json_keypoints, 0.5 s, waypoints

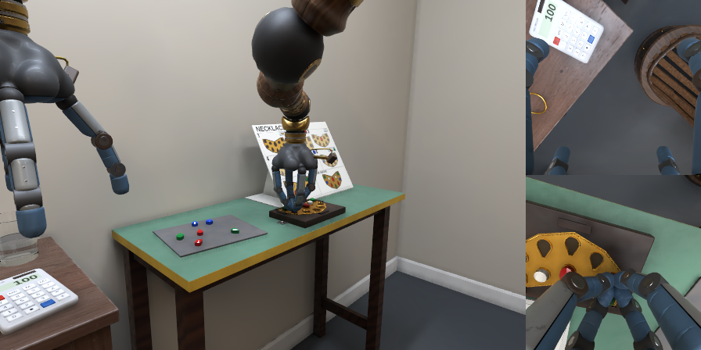R 672 -425 48, 0 0 -100, 42 91 0, 2, tips 0 -10 180, 11 1 180, 0 12 180, -11 1 180. L 469 220 223, 0 0 -100, 0 -100 0, 195, tips 0 110 179, 110 0 179, 0 -110 179, -110 0 179. Camera -4 240 323, 76 -62 -20, -63 -78 0
{"right": {"points": [671.4, -424.0, 167.8, 666.9, -434.7, 47.8, 676.3, -414.5, 47.7], "thumb": [0.0, -10.1, 179.5], "index": [11.3, 0.6, 180.2], "middle": [0.2, 11.8, 180.0], "ring": [-10.9, 0.7, 180.2]}, "left": {"points": [469.0, 220.2, 342.9, 468.8, 112.3, 223.0, 468.7, 327.7, 222.7], "thumb": [0.0, 109.7, 178.8], "index": [109.8, 0.0, 178.8], "middle": [0.0, -109.8, 178.8], "ring": [-109.8, 0.0, 178.8]}}

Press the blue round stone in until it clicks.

{"right": {"points": [671.0, -423.0, 149.9, 666.8, -433.0, 29.9, 675.2, -414.9, 29.8], "thumb": [0.0, -1.7, 175.8], "index": [-0.6, 0.2, 174.2], "middle": [0.2, -0.1, 174.8], "ring": [0.7, 0.3, 174.3]}, "left": {"points": [468.2, 220.5, 342.9, 468.0, 112.9, 222.8, 468.0, 328.3, 223.0]}}
